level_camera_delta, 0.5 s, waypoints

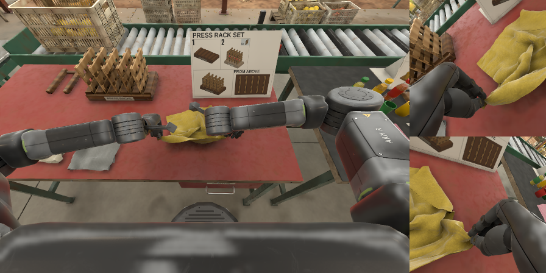R 89 526 342, 0 100 0, 62 0 78, 0, tips 13 41 124, 22 49 125, 4 49 126, -12 47 122, -28 49 109. L -180 523 332, 0 100 0, 2 0 -100, 0, tips 13 -43 124, 22 -51 126, 2 -50 126, -12 -47 122, -28 -49 109. Base. Head 0 57. Camera 1415, 0 85 53, 100 0 0

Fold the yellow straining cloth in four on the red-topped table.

R500500501500500500500t509542473i495474485m501486492r500500500l500500500 L501499500500500500500t509459473i496528485m503513493r500500500l500500500 B500500500 E501500
